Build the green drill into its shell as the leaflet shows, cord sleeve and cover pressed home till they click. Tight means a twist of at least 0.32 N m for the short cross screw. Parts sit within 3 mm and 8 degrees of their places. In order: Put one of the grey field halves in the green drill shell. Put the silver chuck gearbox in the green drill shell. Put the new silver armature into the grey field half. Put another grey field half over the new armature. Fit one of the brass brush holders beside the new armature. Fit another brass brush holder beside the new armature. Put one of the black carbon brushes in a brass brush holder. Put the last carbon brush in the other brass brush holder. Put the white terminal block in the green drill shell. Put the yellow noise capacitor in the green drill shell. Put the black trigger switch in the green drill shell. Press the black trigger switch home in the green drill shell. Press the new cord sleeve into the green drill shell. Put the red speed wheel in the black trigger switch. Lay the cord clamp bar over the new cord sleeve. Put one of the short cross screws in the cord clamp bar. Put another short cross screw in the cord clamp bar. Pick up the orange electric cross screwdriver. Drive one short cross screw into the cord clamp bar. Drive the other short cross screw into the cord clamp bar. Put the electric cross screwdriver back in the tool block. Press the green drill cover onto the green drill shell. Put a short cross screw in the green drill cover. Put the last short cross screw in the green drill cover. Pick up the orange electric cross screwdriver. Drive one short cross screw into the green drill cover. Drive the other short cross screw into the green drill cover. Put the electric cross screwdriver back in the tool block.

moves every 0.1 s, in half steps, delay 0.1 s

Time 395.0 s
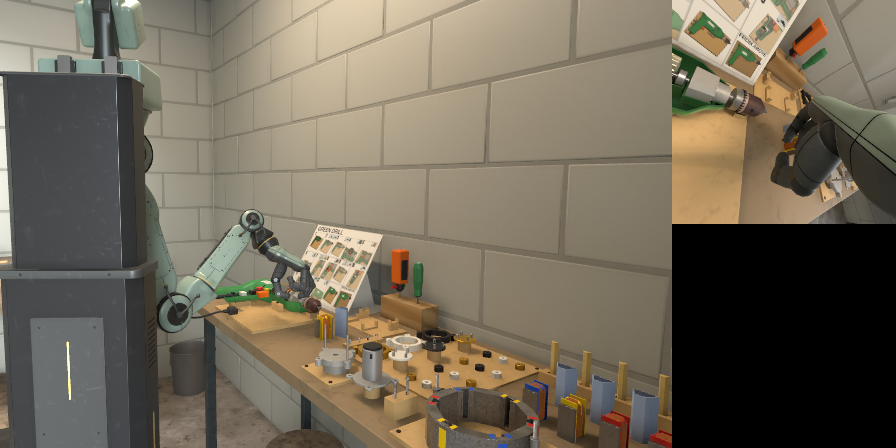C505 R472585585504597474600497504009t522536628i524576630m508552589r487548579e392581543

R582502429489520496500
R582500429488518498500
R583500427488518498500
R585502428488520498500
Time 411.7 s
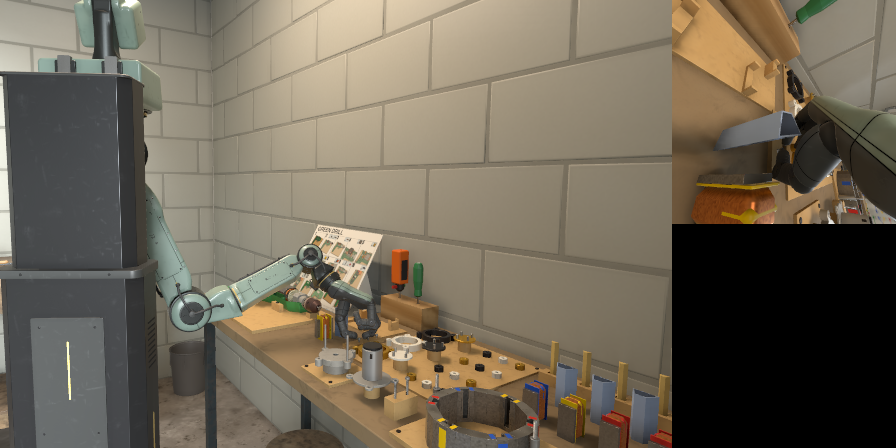C505 R517604555510591459599494509001t522541629i525570631m508552589r487548579e408578538

Rt500504500i500495500
Rt500504500
Rt500500499i500498498
Rt501501498i501497497m500500498r500500498
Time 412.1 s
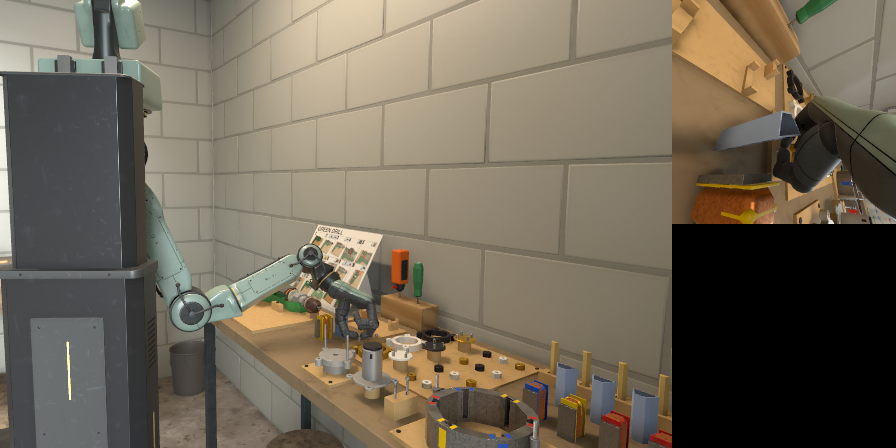C505 R517604555510591459599493509000t522543629i525565632m508552589r487548579e408578538

Ri501497498m500500496r500500497
Rt500504499r500500496
Rt500504499m500500496
Ri500497499m500500497r500501497
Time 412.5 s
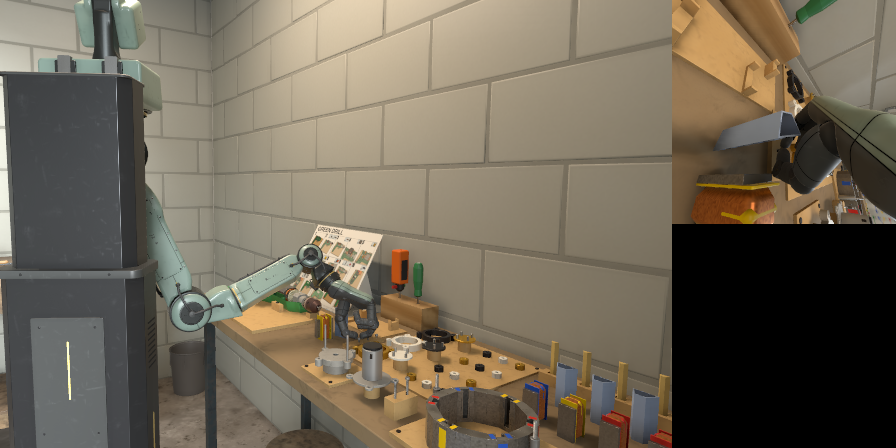C505 R517604555510591459599494509000t523542629i525564631m508552586r487548576e408578538

hold
hold
R500484500
R498462500
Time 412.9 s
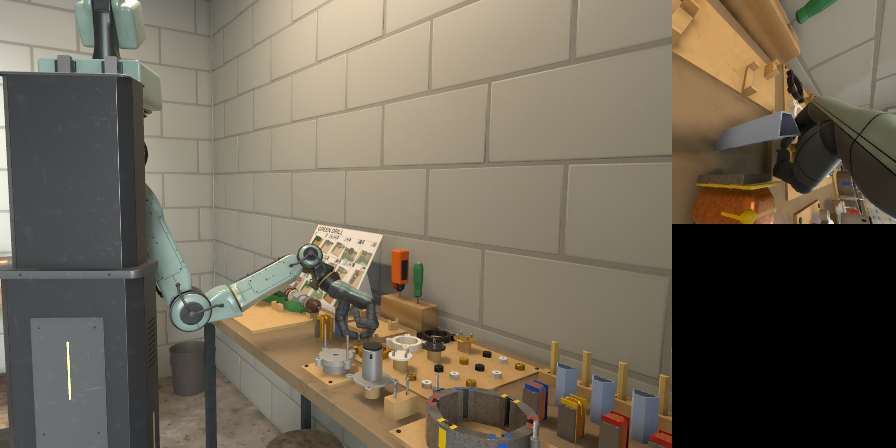C505 R517604555510591459599494509000t522543629i525564631m508553583r487549573e408578538

R498430502
R492412507500496500500
R470422524500488500500
R446446542498478502500
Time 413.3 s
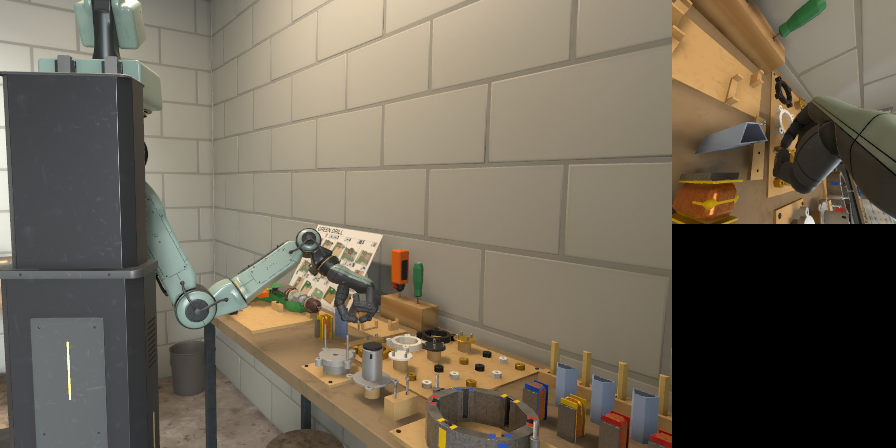C505 R517590556511591459599493510000t522543629i525564631m508553583r487549573e411577539

R427474556498470502500
R415494566500466500500
R412504568500464500500
R412504568500464502500
